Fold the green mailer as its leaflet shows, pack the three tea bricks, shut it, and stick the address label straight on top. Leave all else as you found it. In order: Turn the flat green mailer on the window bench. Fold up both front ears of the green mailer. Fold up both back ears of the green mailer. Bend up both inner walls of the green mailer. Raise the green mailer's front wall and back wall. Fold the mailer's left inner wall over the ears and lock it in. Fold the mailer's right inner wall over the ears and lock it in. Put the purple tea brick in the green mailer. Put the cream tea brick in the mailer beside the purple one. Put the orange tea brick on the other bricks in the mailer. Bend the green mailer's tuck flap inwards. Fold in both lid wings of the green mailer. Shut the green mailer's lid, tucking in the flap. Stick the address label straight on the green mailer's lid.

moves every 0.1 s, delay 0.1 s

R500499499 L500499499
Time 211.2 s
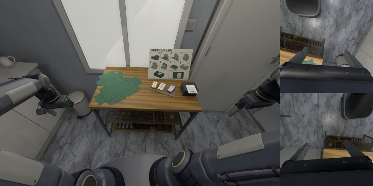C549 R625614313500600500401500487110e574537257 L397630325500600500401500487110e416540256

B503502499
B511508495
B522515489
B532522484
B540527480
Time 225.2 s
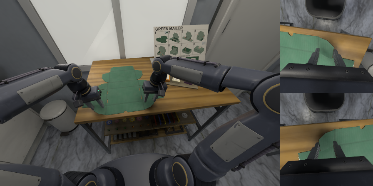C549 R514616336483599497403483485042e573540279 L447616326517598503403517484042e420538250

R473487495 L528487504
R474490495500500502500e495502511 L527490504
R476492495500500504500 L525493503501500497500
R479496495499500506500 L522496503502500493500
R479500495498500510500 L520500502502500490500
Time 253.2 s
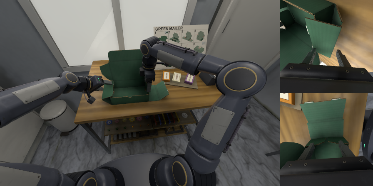C549 R513608357500600501511501401075e568549302 L452609359541567562419558491062e418539252

hold
hold
L501500499500500501484
hold
L501500499500500500500
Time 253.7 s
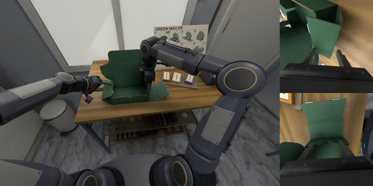C549 R513608357500600501511501401075e568549302 L452609359548564560424564492062e417539253

hold
hold
hold
L502500500
L508498501499501503500
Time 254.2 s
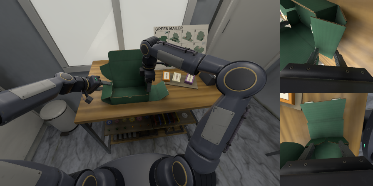C549 R513608357500600501511501401075e568549302 L452609359548564560424564492047e417539253

L515496501498501506496
L518496501498501508500
L516498501499501509500
L512501501499500508500
L507502500498500506500
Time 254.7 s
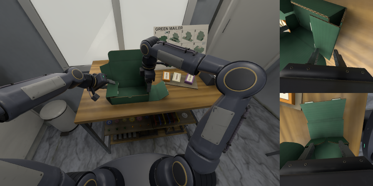C549 R513608357500600501511501401075e568549302 L459608360540571558416554491043e420539255

L504501500
L502501500499500501500
hold
hold
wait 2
L501504500501499508500
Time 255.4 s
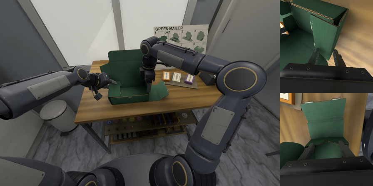C549 R513608357500600501511501401075e568549302 L461608360537574557414550490043e421538256

L502506500503498515500
L503507500504498518500
L502508500504498518500
L502508500504499518500
R500512498499500499500 L501509499503499518500
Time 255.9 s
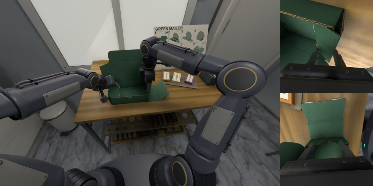C549 R513608357500600501511501401075e568549302 L461611360517577561405529490043e426537256

L500509499504499518500
L499509499504499517471
L495510499502499511500
L490511499499500504500
L491510499
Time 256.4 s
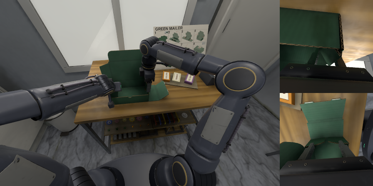C549 R513608357500600501510501401075e568549302 L461616360493574566401501489043e434536259

L496507499
L496505500500499500482
hold
L500504500501501500497
hold
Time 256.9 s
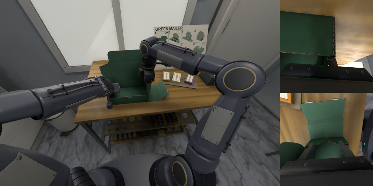C549 R512608357500600501510501401075e568549302 L459618360493576565401500489011e434536260

hold
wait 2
R500500500500500500500 L500500500500500500500
L500500500500500500504
hold
hold
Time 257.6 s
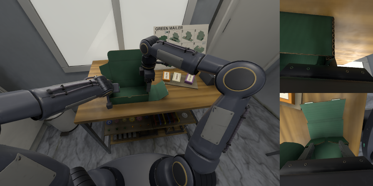C549 R512608357500600500510500401076e568549301 L459618359492576565401500489009e433536259

hold
R501507498 L498505498499501506497
R501513498 L496510498499501511500
L498513499500500506500
R501514499 L501514500501500497500
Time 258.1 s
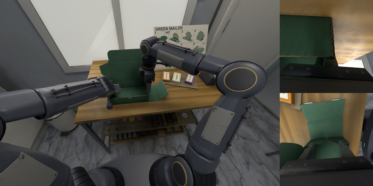C549 R512608357499600501510501401075e568549301 L458619359487576564401492490013e435536261

L502514500502500494505
L502514500502500495510
L502514501502501497504
L501514501
hold
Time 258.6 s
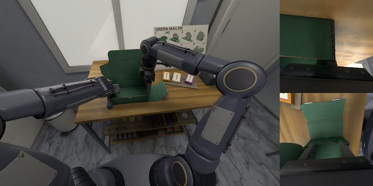C549 R513608357500600501510501401074e568549302 L459620359493577563401501488010e434536262

hold
hold
L499512502
hold
hold
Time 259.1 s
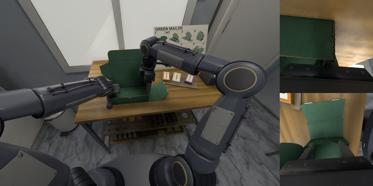C549 R512608357500600501510501401074e568549302 L459620359495578562401502490015e433536262

R500502499498506501500 L499508502
R501491498497514503500 L499505502
R504483497498517504500 L499504502
R508480496499517504460
R515486496498517504460
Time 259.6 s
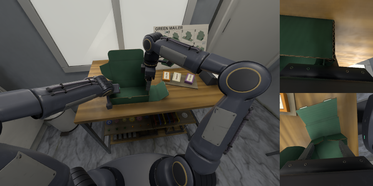C549 R514603356495600498491497400076e568548300 L460620359495578562400501491014e433536261

R522494496498517504460
R525498498498517504500
R525499501498517504470
R525500504497517504500
R524502507497517504500
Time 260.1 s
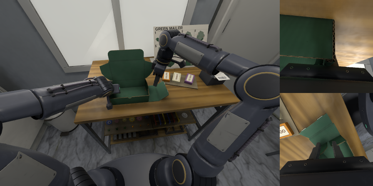C549 R526601355486599497460492409036e574545291 L460620359495577563400501491014e433536261

R524503510498517504500
R524503512498518504500
R523503512498517503500
R523503512498517504500
R523503512498517504500
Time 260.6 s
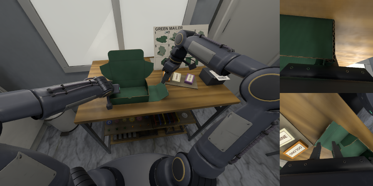C549 R539602361478598498434484427033e578545289 L460620359495577563400501491014e433536260

R523503513498517504500
R522504513498517504500
R520505511497517504500
R515508509497517503500
R508513506498517503500
